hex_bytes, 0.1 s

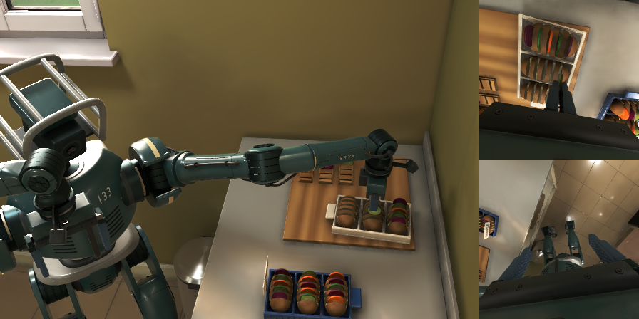R -364 759 701, 0 100 0, -86 0 -50, 110. L 294 1025 1080, 0 100 2, -25 2 -97, 4. Base. Camera 1136, -4 62 79, 100 7 0

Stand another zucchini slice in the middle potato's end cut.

8008008008008008000007FF7FB83A800800800F59800800800
